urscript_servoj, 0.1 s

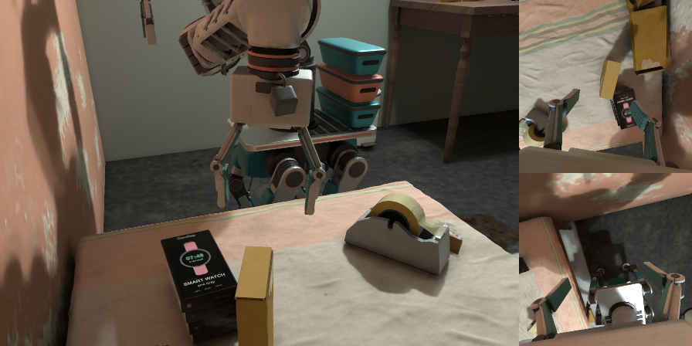R joints 151 9 -87 104 -101 111 -119, 494 24 426, 0 0 -100, 0 -100 0, 144. L joints 115 43 71 61 60 141 95, 414 877 317, 5 -1 -100, 92 -39 5, 108. Torso joints 69. Camera 578 1380 608, -27 -87 -42, -95 30 -2
servoj([2.6323, 0.1501, -1.5116, 1.8227, -1.7668, 1.9290, -2.0782]) # right
rq_move(0) # right
servoj([2.0156, 0.7448, 1.2372, 1.0561, 1.0441, 2.4660, 1.6541]) # left
rq_move(63) # left
set_torso([0.069])

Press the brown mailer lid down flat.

servoj([2.6359, 0.1506, -1.5096, 1.8225, -1.7665, 1.9302, -2.0786]) # right
servoj([2.1279, 0.6746, 1.2601, 1.1840, 0.8757, 2.4608, 1.5546]) # left
rq_move(0) # left
